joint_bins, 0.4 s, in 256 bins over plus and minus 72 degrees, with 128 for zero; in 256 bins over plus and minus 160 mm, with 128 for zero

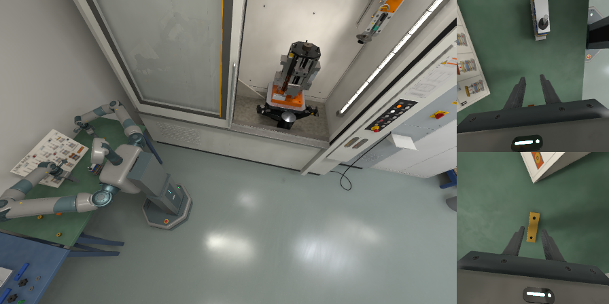R joints 97 46 -107 85 -84 78 -18, 677 -350 46, 0 0 -100, 82 -57 0, 46. L joints 113 28 -117 112 -76 68 -14, 546 111 106, -1 -1 -100, -100 1 1, 40. Torso joints 685. Base. Camera -731 394 1460, 5 -52 -85, -98 -18 5

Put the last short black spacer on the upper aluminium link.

128 128 128 128 128 128 128 91 124 140 123 116 125 129 106 73 127 128 128 128
